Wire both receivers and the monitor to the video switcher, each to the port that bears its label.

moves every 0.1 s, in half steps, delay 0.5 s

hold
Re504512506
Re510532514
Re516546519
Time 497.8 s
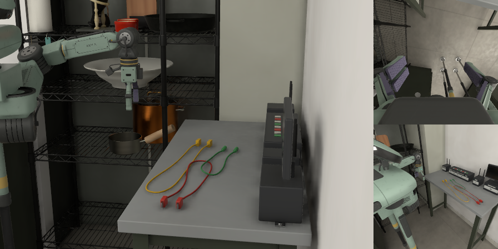C516 R448611705500600500500500400120e361571716

Re516538515
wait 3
B507502500
B519506500
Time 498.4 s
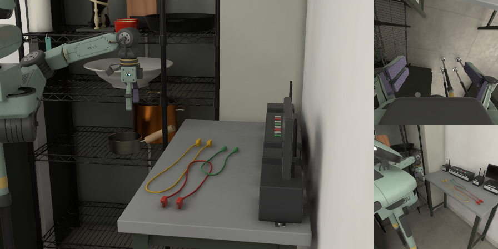C516 R448611705500600500500500400120e364579719

B533511500
B545516500
B554519500
B559520500
B562521500
B559520500
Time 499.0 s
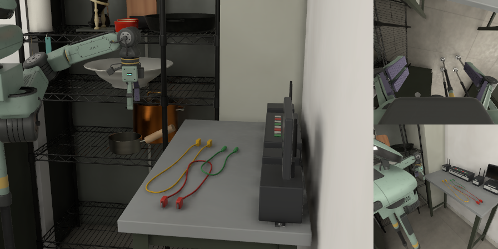C516 R452611706500600500500500400120e370579721

B552518500
B543515500
B532511500
B519506500
hold
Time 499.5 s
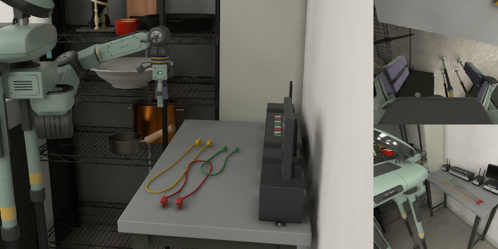C516 R482611716500600500500500400120e400579732

hold
hold
hold
hold
hold
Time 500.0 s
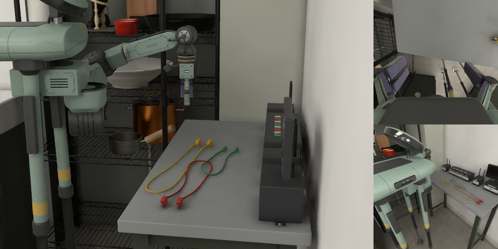C516 R500611722499600500500500400120e415579737

R515504471500490500460
R533508440500478500460
R549512409500464500460e554468488
R556514395500452500460e565458482
R559514390500442500460e581478483
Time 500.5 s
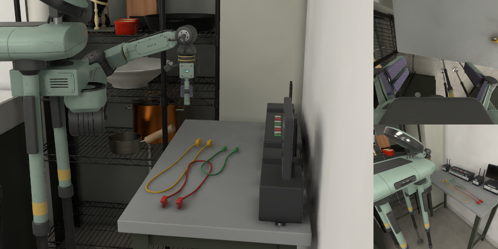C516 R499611722500600500500500400120e415579736

R560516386498434499460e591488481
R559516390498430499460e590490476
R559514388498428499460e597492470
R559512390500432500460e606510469
R561516388500434500463e605508460
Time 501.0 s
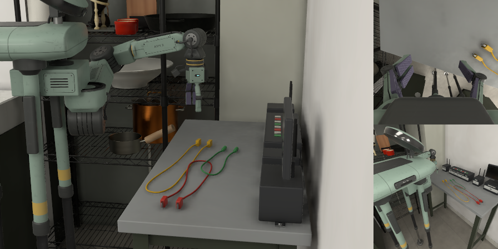C516 R509614703500600501529501404094e430572733

R560526392499442497500e599508454
R557534393499450497500e595520452
R545536414499470497500e577526460
R533536440498486499500e555518467
R520526465e530512482
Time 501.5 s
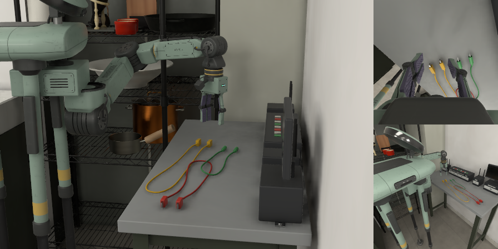C516 R524617674499600500578501438048e456572725

R511516481
R505508491501500498500
hold
hold
hold
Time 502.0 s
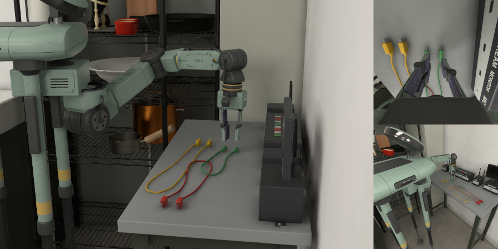C516 R536626652499600500593501464025e473576715

R500500500
hold
hold
R502500505500498500500
R505502508
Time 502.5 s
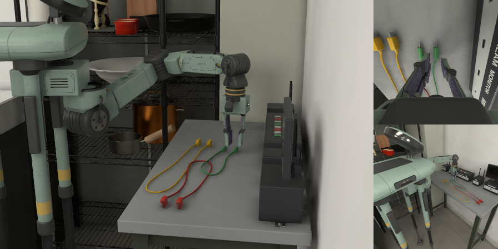C516 R537627650500600500594500465025e474576714

R506514507497498501500
R503528503
R500532500
R498526499
R498516499
R500508500500500500475
hold
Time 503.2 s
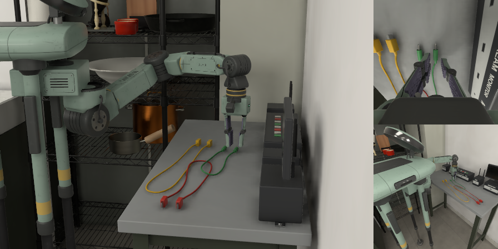C516 R538630651500600499594500466025e474578715

hold
hold
hold
hold
hold
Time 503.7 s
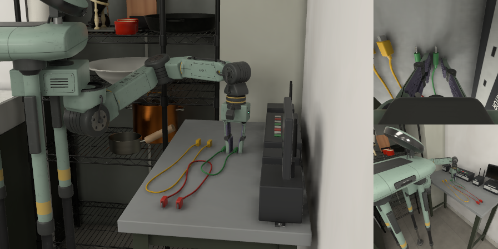C516 R538634651500600499594500466020e475580716

hold
hold
hold
R499466497501506498500e499480491
R499434487501516498500e503466482
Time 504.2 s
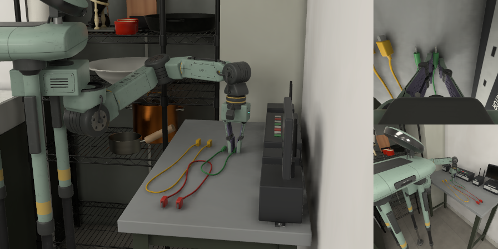C516 R538634651500600499594500466011e475580716

R494422453500538500500e519468467
R489440417502560501500e539482453
R486468396502572501500e551494444
R481488390500578500500e554504441
R482500393500578500500e552512441
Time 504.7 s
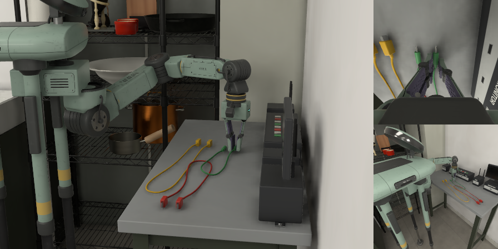C516 R538627650500600499592499461011e474577714

R483502391498580499500e555516433
R482500389498580499500e553514428
R483502387498578499500e549512420
R487512380500572500500e550514408
R500524385500560500500e544516405
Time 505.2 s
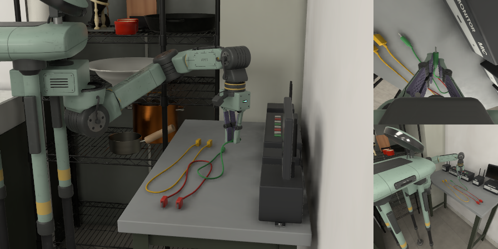C516 R534619625500600500552500415011e487575700

R520530412498536499500e533518423
R539530446e522520446
R540518479
R528508493
R513502499501500498500
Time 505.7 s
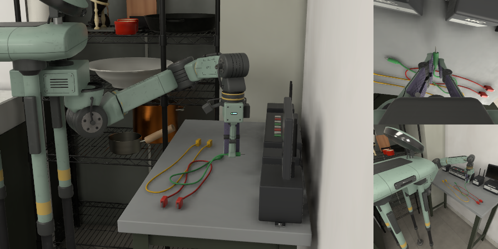C516 R531621596499600501489501401011e499579678

hold
R504500501
hold
hold
hold
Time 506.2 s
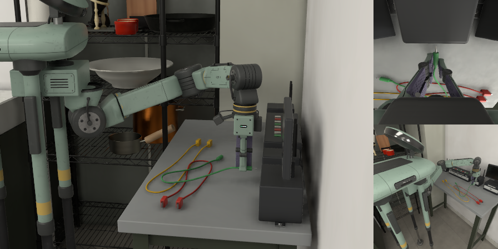C516 R538626588500600500483500401011e503582669

hold
hold
R504500500
R511500498
R514500497
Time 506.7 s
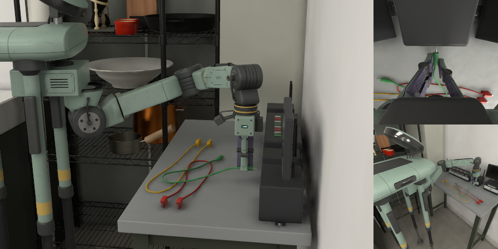C516 R538626588500600500483500401011e503582669

R513500499
R513500499
R511500498499500497500
hold
hold
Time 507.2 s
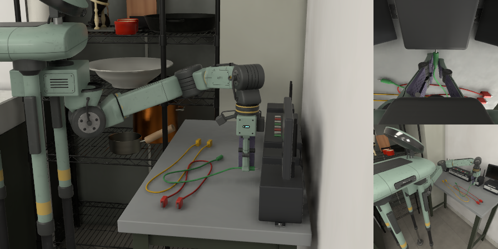C516 R540626588500600500483500401011e503582668

R511500498
R520500497499500497500
R523500496
R521500495
hold
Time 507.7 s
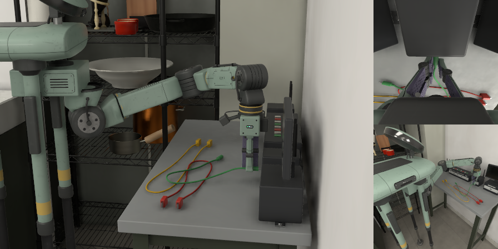C516 R542626588501600500483500401011e503582668

R514500497
hold
hold
R504500500499500497500
R498500499500500500500
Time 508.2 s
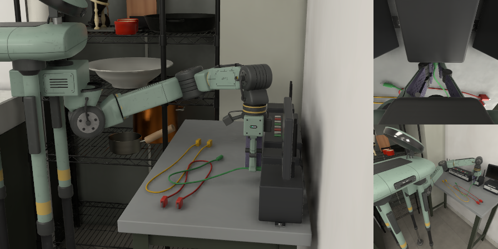C516 R544626587500600500483500401011e504583665

R497500501
hold
hold
R498500499500500500514
hold
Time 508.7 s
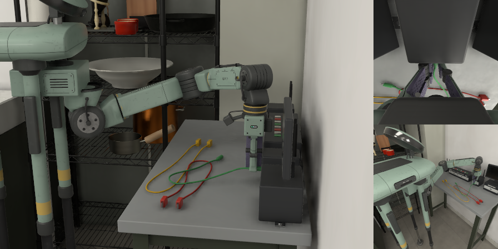C516 R544626587500600500483500401011e504583666

hold
hold
hold
hold
hold
hold
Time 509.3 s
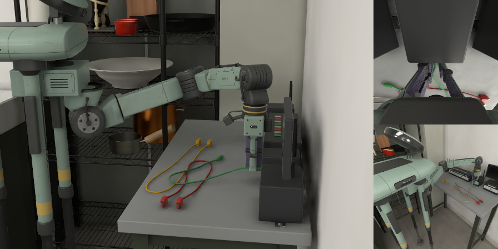C516 R544626587500600500483500401019e504583666

R495482502
R487464506500498500500e492476505
R473458522500486500500
R461466541500470500500
R462482562499450502500
R465494577499434502500e468482580
R470502581499424502500e461478581
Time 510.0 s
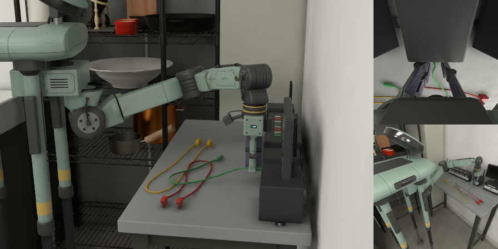C516 R543623587500600500483500401025e503581666

R472504575500422500500e459478574
R474508574501422503500e459484568
R474508574501422503500e454482566
R474516576499422502500e451490567
R471524577500426500500e458518572
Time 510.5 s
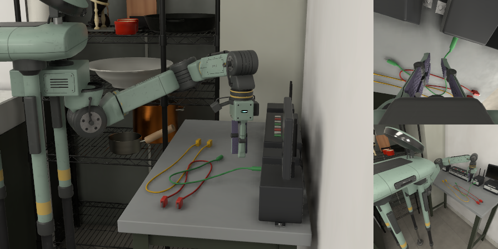C516 R535618601500600500522500403025e496575683

R475532572500442500500e465530566
R480534559499462502500
R486526537501482503500
R492516522502494501500
R497506507
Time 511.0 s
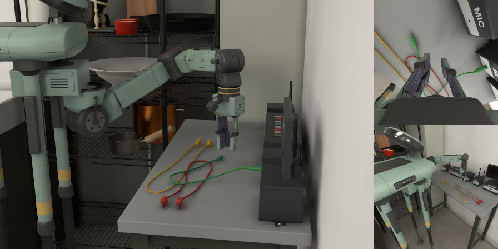C516 R528621621500600499580499440025e484574702

R499502502
hold
hold
hold
R496500499500512500500
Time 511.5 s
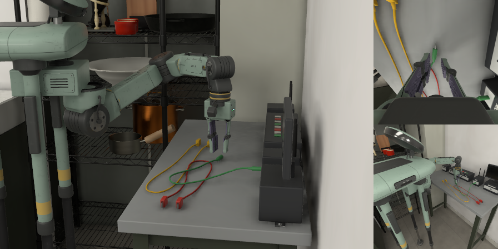C516 R524627632500600500592500460025e479577710

R494504498500522500500
R494516498500518500500
R498528499
R500532500
R500526500
R500516500
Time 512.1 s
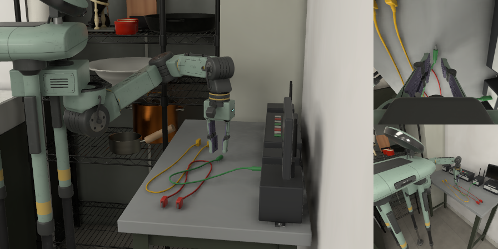C516 R523627632500600500588500453025e480578710

R500508500500500500475
hold
hold
hold
hold
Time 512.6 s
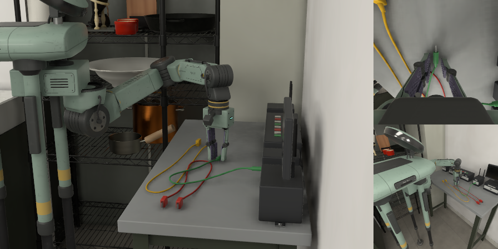C516 R523633632500600500587500451025e481582711

hold
hold
hold
hold
hold
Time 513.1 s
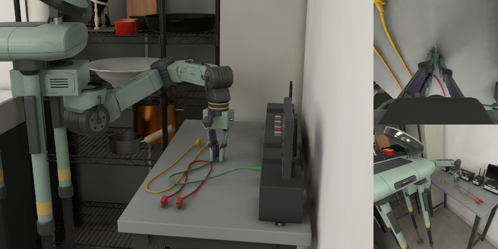C516 R523634632500600500587500451011e481582711

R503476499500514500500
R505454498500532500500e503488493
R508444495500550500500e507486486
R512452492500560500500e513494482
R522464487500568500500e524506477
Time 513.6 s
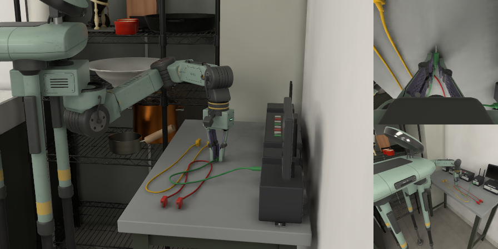C516 R523634632500600500587500451011e481582711

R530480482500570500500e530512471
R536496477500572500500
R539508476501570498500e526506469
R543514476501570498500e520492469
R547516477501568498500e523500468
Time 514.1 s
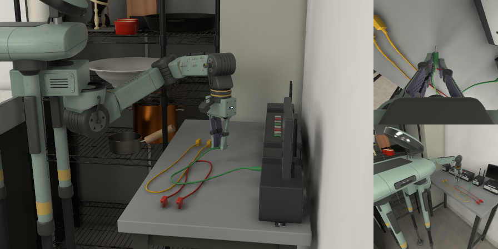C516 R526622630500600500558500419012e483580708

R548516480499554497500e527514467
R548512482499536497500e524516471
R537508488500518500500e517510477
R521504495e510502485
R511500500
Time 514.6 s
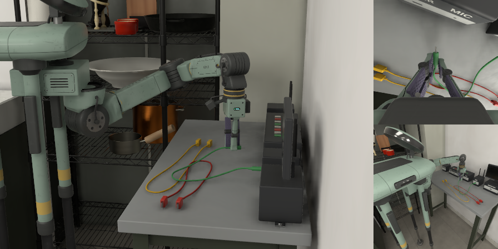C516 R536624624500600500500500400011e490582699

hold
R503500499
hold
hold
hold
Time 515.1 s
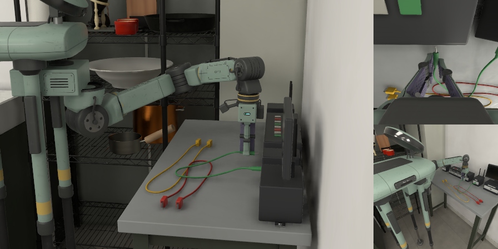C516 R544626621500600500483500401011e494584694

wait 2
R504500500
R510500497
R514500497
R514500497
R513500499499500497500
R511500500
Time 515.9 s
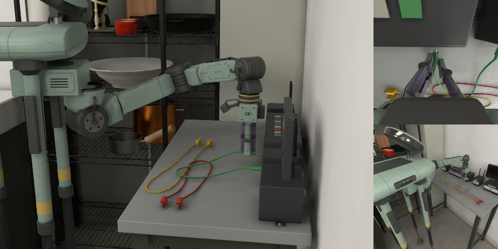C516 R545626621500600500483500401011e494584693

hold
hold
hold
R511502498501500498500
R518502496
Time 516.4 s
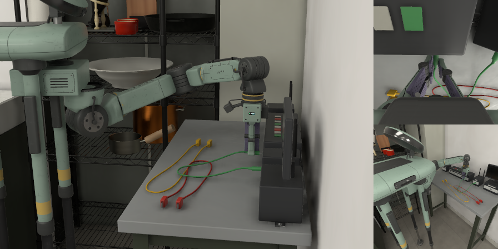C516 R548625621501600500483500401011e495585692

R521500495499500497500
R518502496
R514502497
hold
hold
R504502500501500498500
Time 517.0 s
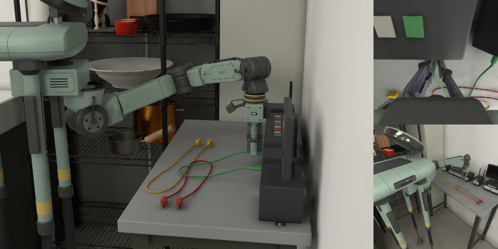C516 R550625620501600500483500401011e496585690

R498500499500500500500
R496500500499500502500
hold
hold
R498500499501500503514
hold
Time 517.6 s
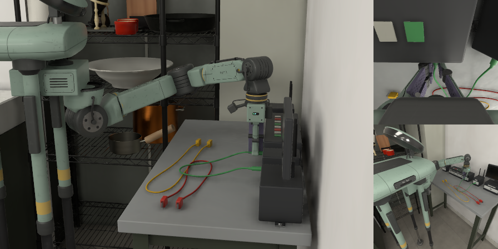C516 R550625620501600500483500401011e496585690

R498500499500500500500
hold
hold
hold
R495482502
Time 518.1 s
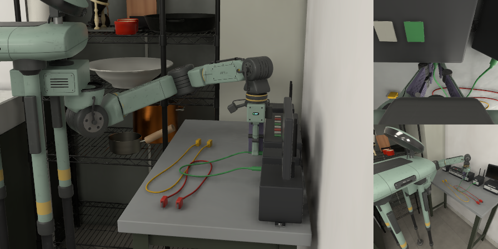C516 R550625620500600500483500401015e497585690

R487464506500498500500e490476503
R472458517496490499500e478474526
R456466533493478495497
R445482554488460493500
R442494568484442492500
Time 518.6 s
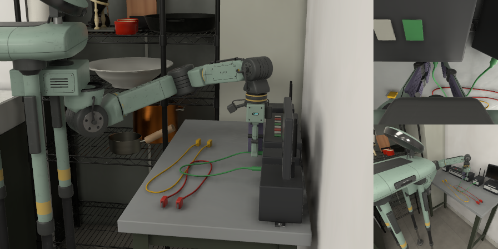C516 R550625620500600500483500401025e496585690

R447500572480432490500e414510604
R451502567478430490500e407508595
R455504564478430490500e404510586
R457504563480432490500e403514577
R456504565481432489500e397512568
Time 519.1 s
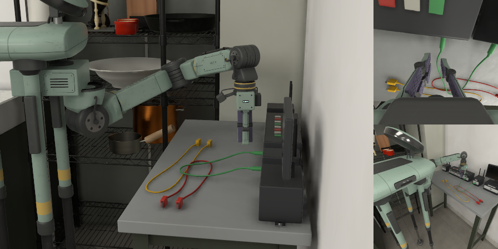C516 R540617629505600494504494400022e485582706

R454506566481432489500
R451514569480434490500
R448522575480434490500
R453528568484450492500e393532535
R463528554491470495500e414528523
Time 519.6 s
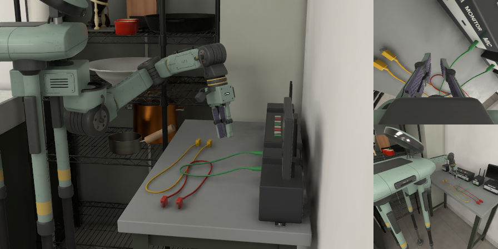C516 R528618646522596484559474423022e460584728

R477522532496488499500
R487514518
R495506509
hold
hold
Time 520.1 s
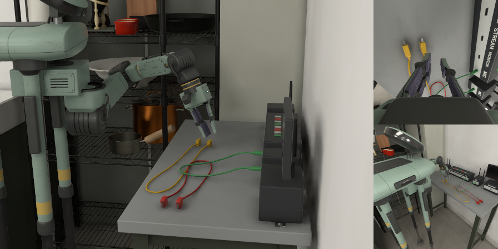C516 R516623663540591485584458467022e433592739

hold
hold
hold
hold
R498514499
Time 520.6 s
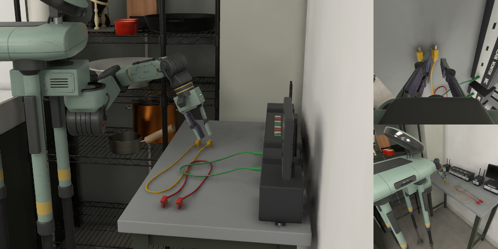C516 R513626667540590486585457470022e429594740

R498526499500502500500
R498528499
R501520498
R501512498
hold
R505502498
R510502497
R512504496
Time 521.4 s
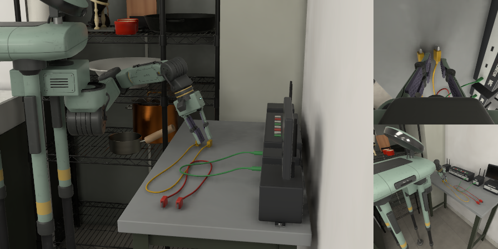C516 R513630667540590485585457469022e429597740

R512506496
R512508496501500503500
R512510496504500508500
R510512497507500520500
R508512496511500532500e563452479
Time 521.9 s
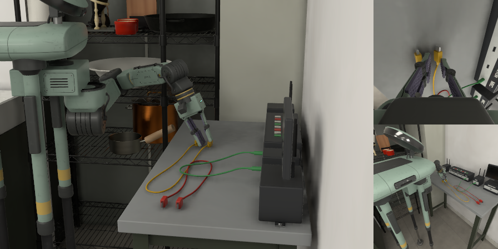C516 R514631666540590485585457470022e430597740

R508506496512500537500e570448473
R508504496514500537500
R505504498513500535500
R505504498513500533500
R503504499509500522500
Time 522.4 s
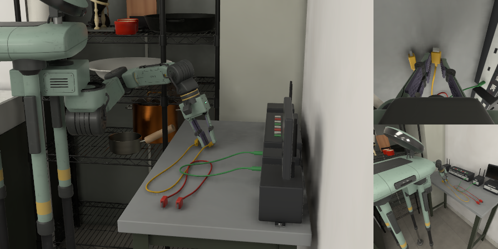C516 R517632665532594488588466468022e440592737

R503502499503500510478
hold
hold
hold
hold
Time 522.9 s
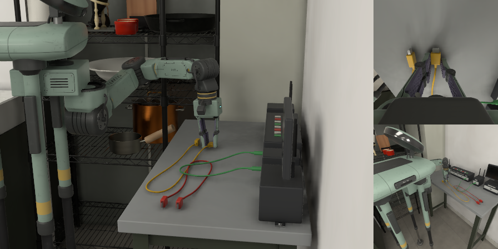C516 R519634665502600500594498466022e456583729

hold
hold
hold
R501466498502516501500
R507434492502532501500e512474485
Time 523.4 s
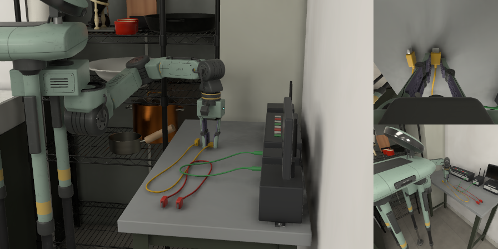C516 R519634665500600500594500466020e456583729

R520424475503554499500e533474474
R530442460504572500500e554486465
R539466448504582501500e569500458
R543486441504584501500e570508456
R546500440503584499500e569514453
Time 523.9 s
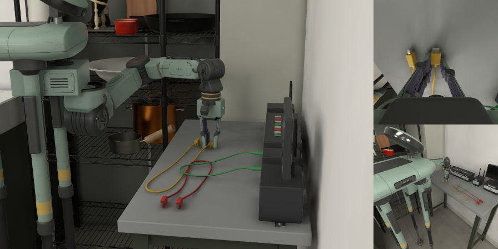C516 R519629664500600500591500459020e457581728

R548506439503584499500e557498451
R554516441503582499500e551490449
R562524444503578499500e554502448
R566528454503558499500e550516452
R563526470501532498500e541518460
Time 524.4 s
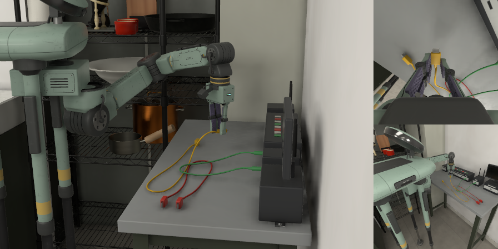C516 R528619653500600503548502412020e474581717

R547518483501514498500
R528508493
R513502499
hold
R502500501
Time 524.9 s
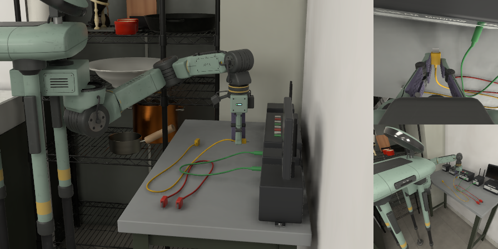C516 R543624639502600505487505401020e487582704

hold
hold
hold
hold
R506500500
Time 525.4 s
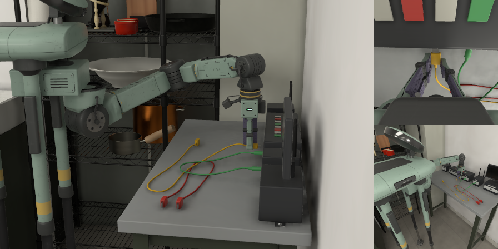C516 R548626638503600505484505401020e489583702

R511502500
R513502499
R514500497
R514498497499502497500
R514500497
R511500498500500496500
hold
R509500499
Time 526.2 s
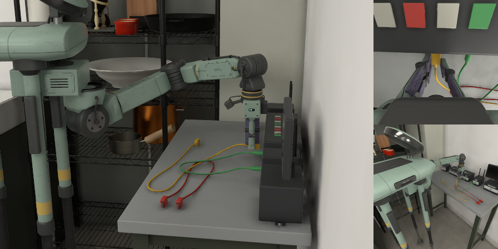C516 R550626637503600505484505401020e490583700

hold
hold
R516500497
R523500496498500495500
R523500496
